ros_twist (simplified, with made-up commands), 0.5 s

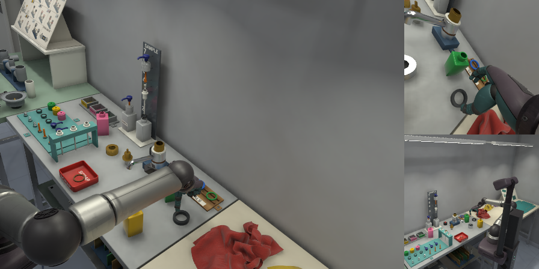R 485 -300 83, 0 0 -100, 96 28 0, 68, tips 15 5 124, 24 88 125, 6 88 125, -10 40 65, -21 39 59. Base. Camera -160 -702 857, 72 41 -55, 56 -82 13

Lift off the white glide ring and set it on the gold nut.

twist: {linear: {x: 0.102, y: 0.169, z: 0.120}, angular: {x: 0.01, y: -0.02, z: 0.00}}
gripper: {position: 0.068}
thumb: {thumb_x: 0.000, thumb_y: 0.000, thumb_z: 0.000}
index: {index_x: 0.000, index_y: 0.000, index_z: 0.000}
middle: {middle_x: 0.000, middle_y: 0.000, middle_z: 0.000}
ring: {ring_x: 0.000, ring_y: 0.000, ring_z: 0.000}
little: {little_x: 0.000, little_y: 0.000, little_z: 0.000}
cmd_vel: {linear: {x: 0.000, y: 0.000}, angular: {z: 0.000}}
